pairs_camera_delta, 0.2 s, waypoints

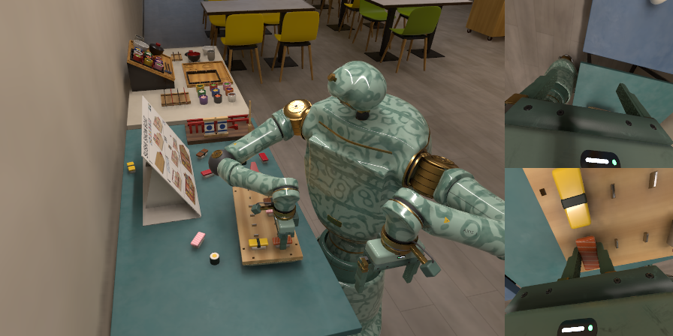R 95 237 1202, 0 81 58, -12 -58 81, 28. L 294 254 837, -1 82 57, -97 13 -20, 110. Base. Camera 1713, 1 -82 -57

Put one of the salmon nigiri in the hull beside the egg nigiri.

R: position x=+0 y=-5 z=-4 rotation rx=+0.1 ry=+0.1 rz=-0.2 grip=+5 | L: position x=-1 y=+1 z=+0 rotation rx=+0.0 ry=+0.3 rz=+0.2 | base forward=+0 left=+1 turn_left=+0.0
